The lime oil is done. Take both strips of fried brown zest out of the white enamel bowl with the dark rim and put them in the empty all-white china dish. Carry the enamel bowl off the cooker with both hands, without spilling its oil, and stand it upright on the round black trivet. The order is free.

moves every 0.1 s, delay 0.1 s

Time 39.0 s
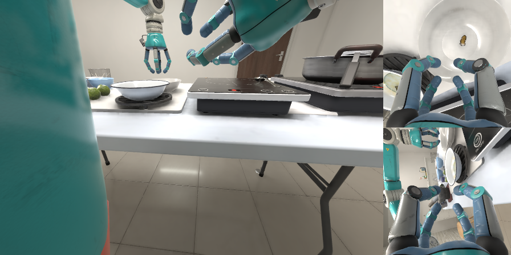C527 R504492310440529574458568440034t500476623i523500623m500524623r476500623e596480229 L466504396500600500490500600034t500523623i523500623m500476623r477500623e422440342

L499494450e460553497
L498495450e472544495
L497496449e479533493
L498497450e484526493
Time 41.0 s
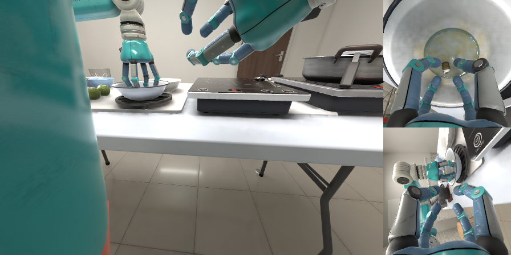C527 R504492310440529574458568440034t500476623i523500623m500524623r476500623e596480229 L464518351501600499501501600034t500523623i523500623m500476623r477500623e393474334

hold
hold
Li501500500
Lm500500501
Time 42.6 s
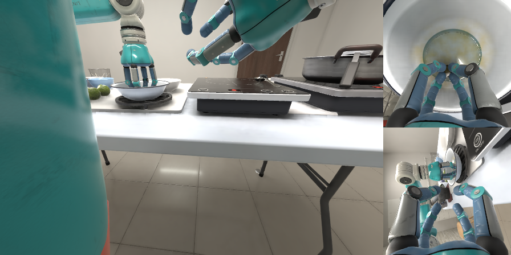C527 R504492310440529574458568440034t500476623i523500623m500524623r476500623e596480229 L464519351501600500501500600010t500511623i511500623m500488624r487500624e393475333

Li496500499m500502499r502500499
Lt500496498i494500496m500507496r507500496
Lt500492497i489500493m500512493r512500493
Lt500492497m500512493r513500493
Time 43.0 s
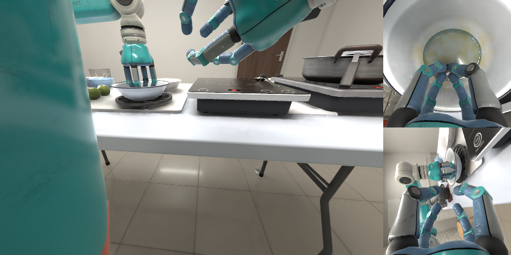C527 R504492310440529574458568440034t500476623i523500623m500524623r476500623e596480229 L464519351501600500501500600008t500510622i510500624m500489624r487500624e393475333

hold
hold
L499499500
L499493500
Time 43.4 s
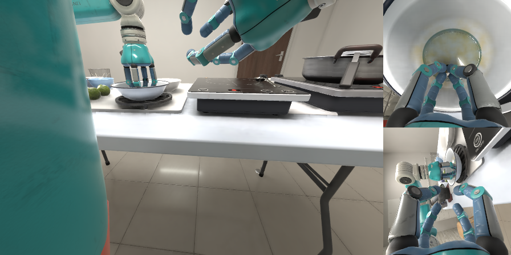C527 R504492310440529574458568440034t500476623i523500623m500524623r476500623e596480229 L464519351501600500501500600006t500509622i510500624m500489624r487500624e393475333

L500485500
L500475502
L500469508
L501471522500498500500
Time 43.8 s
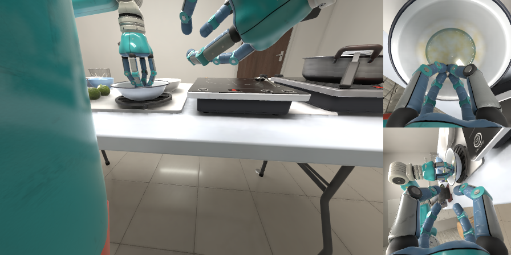C527 R504492310440529574458568440034t500476623i523500623m500524623r476500623e596480229 L464512352501600500501500600006t500509623i510500623m500490623r487500624e394474334

L502477537500496501500
L502487547500495501500
L502495550501495500500
L502500551501496500500
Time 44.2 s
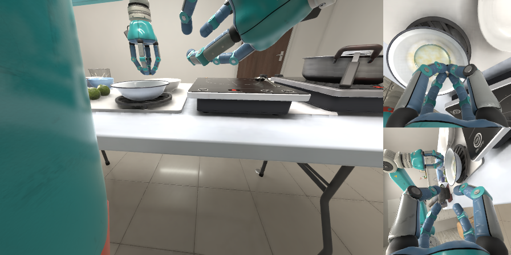C527 R504492310440529574458568440034t500476623i523500623m500524623r476500623e596480229 L465504369500600499495501600005t500509623i510500623m500490623r487500624e399466338

L502502550500496500500
L502503551501495500500
L501504550501495500500e544450505
L501503541502496500500
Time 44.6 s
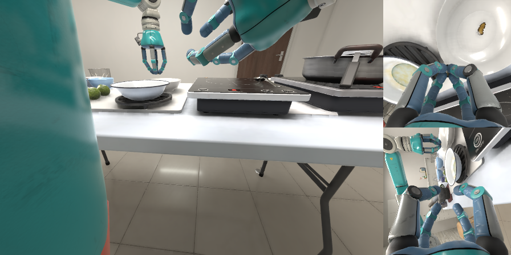C527 R504492310440529574458568440034t500476623i523500623m500524623r476500623e596480229 L466505391500600499487501599005t500509623i509500623m500491623r487500624e410449341

L502503529
L500502515501499500500
L500500504t500497498i493500496m500507496r509500495
R499498499
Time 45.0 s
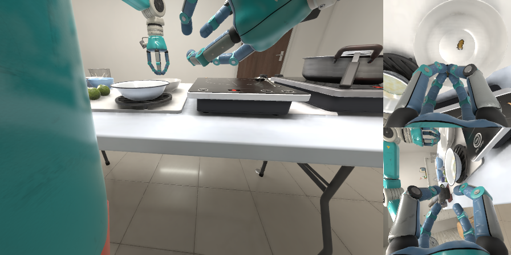C527 R504492310440529574458568440034t500476623i523500623m500524623r476500623e596480229 L466507401500600500484500599005t500509623i509500623m500491623r487500624e425439343

hold
L499501500
L499512502
L499523503
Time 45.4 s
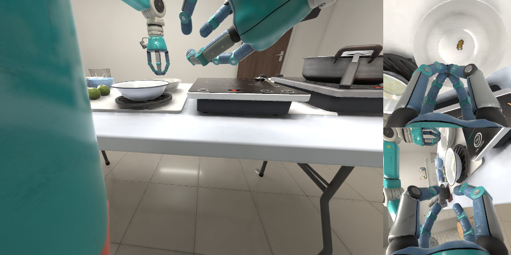C527 R504492310440529574458568440034t500476623i523500623m500524623r476500623e596480229 L467508402500600500484500599005t500509622i509500623m500491623r487500624e425439343

L498529503
L498528502
L499523501
L500516500
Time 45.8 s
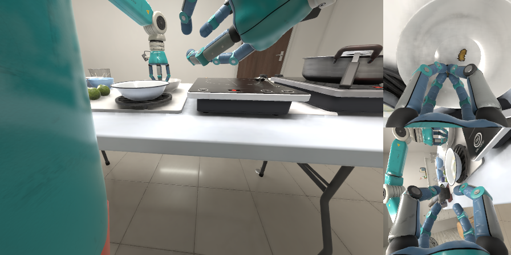C527 R504492310440529574458568440034t500476623i523500623m500524623r476500623e596480229 L466520403500600500484500599005t500509622i509500623m500491623r487500624e429441345

L500507500
hold
hold
L499498499t500498499i493500497r509500496
L499497499t500504500i500500499m500500499r502500498
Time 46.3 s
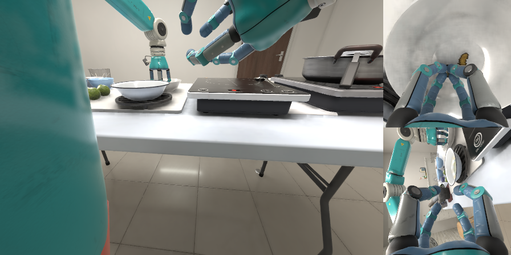C527 R504492310440529574458568440034t500476623i523500623m500524623r476500623e596480229 L466523403500600500484500599005t500509622i509500623m500491623r487500624e431442346

L499496499t500516501i514500500m500486500r489500499
L499495499t500523501i523500501m500477501r481500500
L500493500t500519501i523500501m500476501r480500501
L500490500t500511500i515500500m500485500r487500500
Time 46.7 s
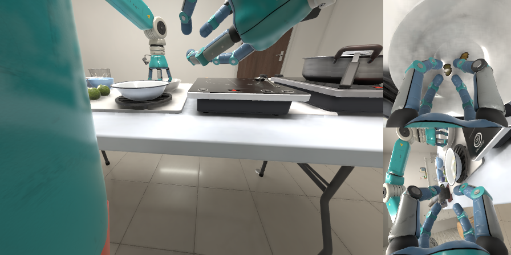C527 R504492310440529574458568440034t500476623i523500623m500524623r476500623e596480229 L466522403500600500484500599036t500526623i523500623m500477623r476500623e430442346

L500483499i506500500
L499475498m500498500
L499467497r499500500
L499462495
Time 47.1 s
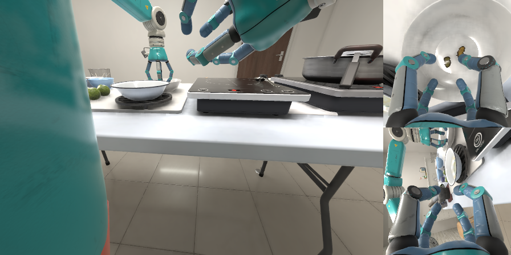C527 R504492310440529574458568440034t500476623i523500623m500524623r476500623e596480229 L466514403500600500484500599053t500533623i533500623m500467623r467500623e428440345

L499460494
L499461493e488499495
L499468493
L499477495
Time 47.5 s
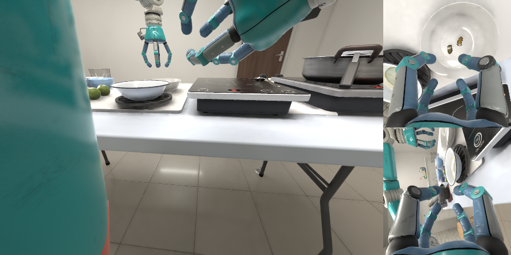C527 R504492310440529574458568440034t500476623i523500623m500524623r476500623e596480229 L466497400500600500484500599053t500533623i533500623m500467623r467500623e423438342

L500487497
hold
hold
hold
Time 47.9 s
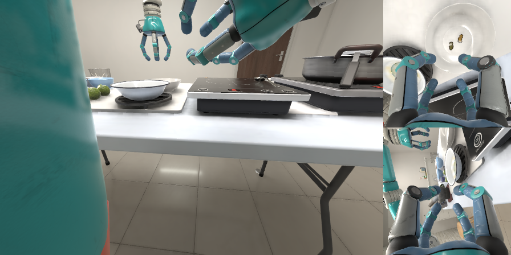C527 R504492310440529574458568440034t500476623i523500623m500524623r476500623e596480229 L466493399500600500484500599053t500533623i533500623m500467623r467500623e422438342

hold
hold
hold
hold
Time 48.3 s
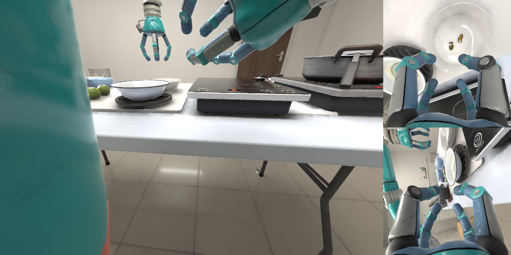C527 R504492310440529574458568440034t500476623i523500623m500524623r476500623e596480229 L466493399500600500484500599053t500533623i533500624m500467623r467500623e422438342

hold
hold
hold
hold
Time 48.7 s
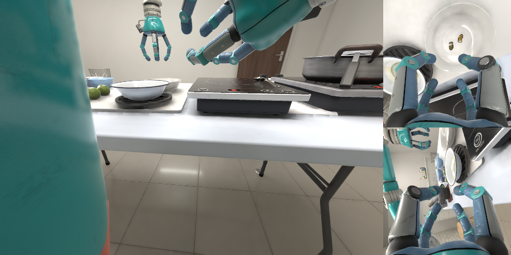C527 R504492310440529574458568440034t500476623i523500623m500524623r476500623e596480229 L466493399500600500484500599053t500533623i533500623m500467623r467500623e422438342

done
